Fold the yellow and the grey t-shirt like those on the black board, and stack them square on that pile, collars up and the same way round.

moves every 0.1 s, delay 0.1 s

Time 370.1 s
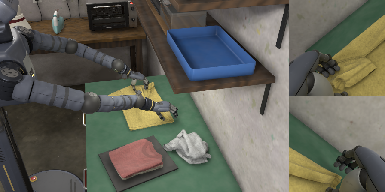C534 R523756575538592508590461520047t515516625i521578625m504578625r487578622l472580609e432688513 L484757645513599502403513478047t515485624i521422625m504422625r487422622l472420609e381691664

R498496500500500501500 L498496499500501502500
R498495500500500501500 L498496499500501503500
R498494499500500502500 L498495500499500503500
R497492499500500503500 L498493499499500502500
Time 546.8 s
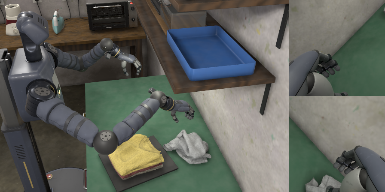C534 R536730538519598510587479546041t515519624i521575625m504575625r487576622l472578610e454698461 L475720628519598498402519511047t515485624i521422625m504423625r487422622l473420609e391726671

L529509476499511498500
L528509476500511499500
L528509476500511499500
L528510476499511499500
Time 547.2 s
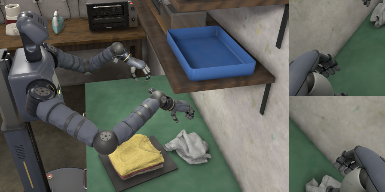C534 R536730538519598510587479546041t515519624i521575625m504575625r487576622l472578610e454698461 L488724617519598495406520528047t515485624i521422625m504423625r487422622l473420609e401727664

L528510476499510498500
L527511476499510498500
L527512475499510499500
L527512475500510499500
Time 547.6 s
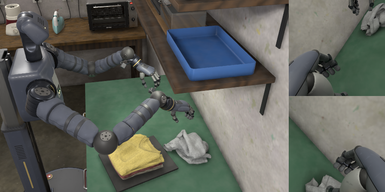C534 R536730538519598510587479546041t515519624i521575625m504575625r487576622l472578610e454698461 L501729606519598490412522543047t515485624i521422625m504423625r487422622l473420609e409727656

L526512475500510499500
L526512475499510498500
L526513475499510498500
L526514475499510499500
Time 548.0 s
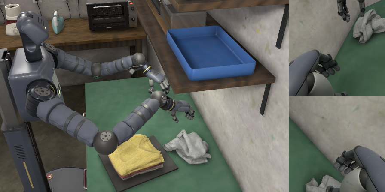C534 R536730538519598510587479546041t515519624i521575625m504575625r487576622l472578610e454698461 L513734595519597487420523556047t515485624i521422625m504423625r487422622l473420609e418725647

L526514474499509499500
L525514474499509498500
L522513477499508498500
L519511480499507499500
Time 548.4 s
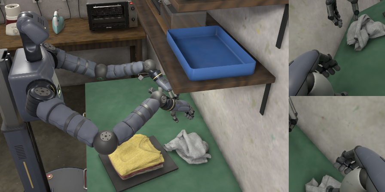C534 R536730538518598510587479546041t515519624i521575625m504575625r487576622l472578610e454698461 L524740584518597483430525567047t515485624i521422625m504423625r487422622l473420609e427720636

L514509485500505499500
L509506490500503499500
L504503495
hold
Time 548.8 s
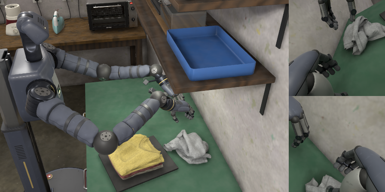C534 R536730538518598510587479546041t515519624i521575625m504575625r487576622l472578610e454698461 L530744578517597481435526571047t515485624i521422625m504423625r487422622l473420609e432716627

hold
R502502503499498502500 L500499501500500500500
R504504507498496503500
R506507511497494504500 L500500500
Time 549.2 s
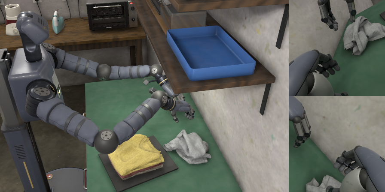C534 R537731538516598509586481548041t515519624i521575625m504575625r487576622l472578610e455698462 L530744578518597481435526571047t515485624i521422625m504423625r487422622l473420609e433715626

R507510513497492505500
R507512513497491506500
R506512511497492505500
R505512509497493504500
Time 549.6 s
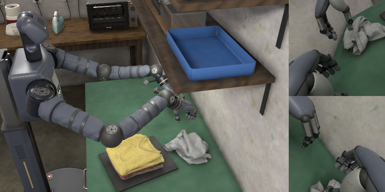C534 R539736544508600506581490558041t515519624i521575625m504575625r487576622l472578610e459697470 L530744578518597481435526571047t515485624i521422625m504423625r487422622l473420609e433715626

R504513507497494503500
R503513504498496503500
R502514502498497502500
R501515501498498501500
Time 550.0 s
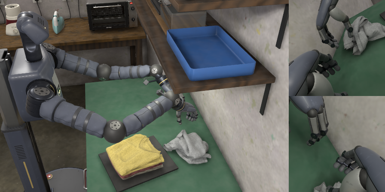C534 R541741546502600502576497565041t515519624i521575625m504575625r487576622l472578610e461698477 L530744578518597481435526571047t515485624i521422625m504423625r487422622l473420609e433715626

R501515501499498501500
R501515500499498501500
R501516500499499501500
R500517500
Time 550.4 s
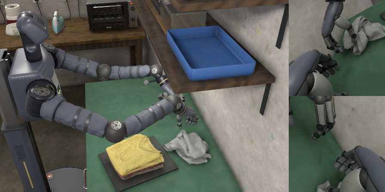C534 R541748546501600500574499567041t515519624i521575625m504575625r487576622l472578610e461700480 L530744578517597481435526571047t515485624i521422625m504423625r487422622l473420609e433715626

R500517500500499500500
R500516500500499500500
R500515500
R500514501
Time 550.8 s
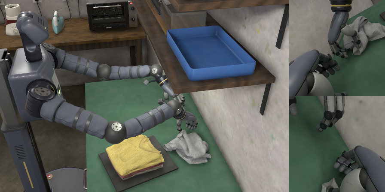C534 R541756546500600500574500568041t515519624i521575625m504575625r487576622l472578610e461704482 L530744578517597481435526571047t515485624i521422625m504423625r487422622l473420609e433715626

R500512500
R500509500
R500506500
hold
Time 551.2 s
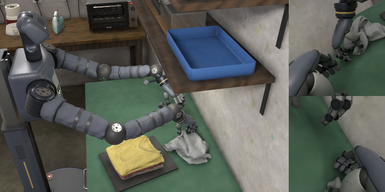C534 R541761546500600500574500568041t515519624i521575625m504575625r487576622l472578610e460706483 L530744578517597481435526571047t515485624i521422625m504423625r487422622l473420609e433715626

R499501500
Rt500500501
hold
Rt500503501i500496500m500495500r500495500l500498500
Rt500505500i500495500l500497500
Rt500505500m500494500r500495500
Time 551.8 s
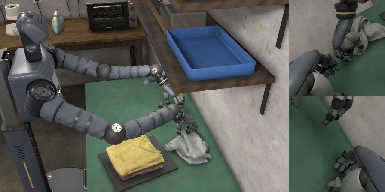C534 R541761546500600500574500568038t515520625i521573625m504573626r487573622l472577610e460706483 L530744578518597481435526571047t515485624i521422625m504423625r487422622l473420609e433715626

Rt500506500i500495500m500494500r500495500l500497500
Rt500506500i500495500m500494500r500495500l500497500
Rt500506500i500495500m500494500r500494500l500496500
Rt500507499i500495500m500494500r500494500l500496500
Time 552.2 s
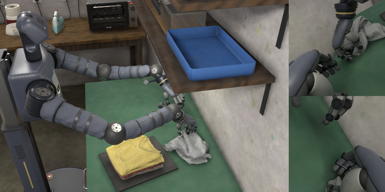C534 R541760546500600500574500568028t515523625i521567625m504565626r487567622l472573610e460706483 L530744578518597481435526571047t515485624i521422625m504423625r487422622l473420609e433715626

Rt500508499i500495500m500494500r500494500l500496500
Ri500495500m500494500r500494500l500495500
Rt501506500i500495500m500494500r500494500l500495500
Rt501505500i500495500m500494500r500494500l500494500
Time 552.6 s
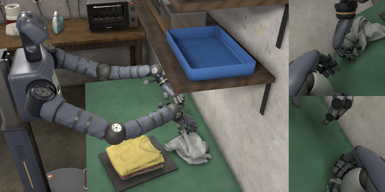C534 R541761546500600500574500568015t514529625i521561625m504558626r487559622l472568610e460706483 L530744578518597481435526571047t515485624i521422625m504423625r487422622l473420609e433715626

Rt501506500i500495500m500494500r500494500l500494499
Rt501507500i500495500m500494500r500494500l500494499
Rt500507499i500495500m500494499r500494500l500494500
Rt500508499i500494500m500495499r500494499
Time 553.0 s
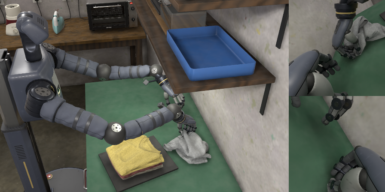C534 R541760546500600500574500568005t515533625i521555626m504551626r487552622l472560609e460706483 L530744578518597481435526571047t515485624i521422625m504423625r487422622l473420609e433715626

Rt500508499i500494499l501495500
Ri500494499l501494500
Rt501507500l500494500
Rt501508499l500495500
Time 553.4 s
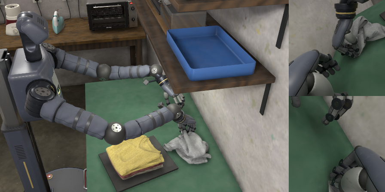C534 R541760546500600500574500568000t514538625i521549625m504548625r487547621l472554609e460706483 L530744578518597481435526571047t515485624i521422625m504423625r487422622l473420609e433715626

Rt501509499l500496500
Rt501510497i500497499m500498499
Rt503522491i499490496m501495497
Rt504532485i498484493m501492496
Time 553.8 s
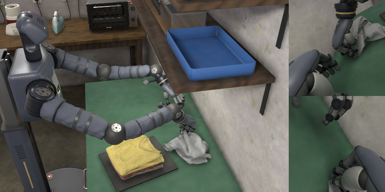C534 R541760546500600500574500568000t514540626i521548625m504547625r487547621l472549610e460706483 L530744578518597481435526571047t515485624i521422625m504423625r487422622l473420609e433715626

Rt505533483i498483492m501492496
hold
hold
hold
Ri498482491
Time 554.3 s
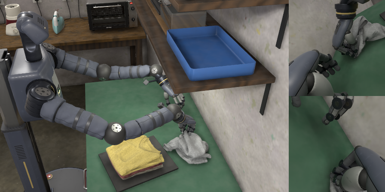C534 R541761546500600500574500568000t513545624i521549625m503546625r487547621l472549610e460706483 L530744578518597481435526571047t515485624i521422625m504423625r487422622l473420609e433715626

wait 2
R501498500 L499498503
R501495500e502494499 L496497507
R500490501 L493495512
R500486501 L491494515
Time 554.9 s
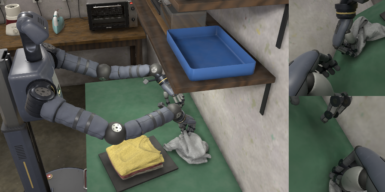C534 R542760546500600500574500568000t513546623i522549625m503546625r487547621l472549610e461705483 L529743579518597481435526571047t515485624i521422625m504423625r487422622l473420609e432716628

R500485502 L491492515
R500485502 L491492515
R499485502 L491493515
R499485503 L491493515
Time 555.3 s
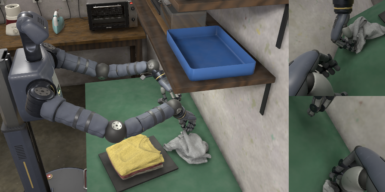C534 R541754547500600500574500568000t513546623i522549625m503546625r487547621l472549610e461703482 L525740585518597481435526571047t515485624i521422625m504423625r487422622l473420609e429718634

R499485504500501500500 L491492515
R499484504 L491492515
R499484505501501499500t502497501i499501500m501504500r500504500l500504500 L491492515
R498484507t501496501i500502501m501505501 L491492515
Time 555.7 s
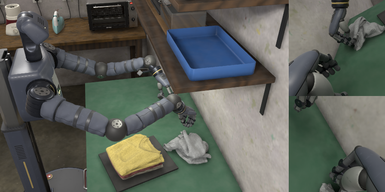C534 R541747549500600500574500567000t513547623i522549625m503546625r487547621l472549610e462700482 L521737592518597481435526571047t515485624i521422625m504423625r487422622l473420609e426719640

R497484508501502498500 L490492515
R497483509502503498500t500501499i500498499m500502500 L490492515
R497483509502503498500 L491492514
R497483510502502498500t501503499m500499500 L491492514
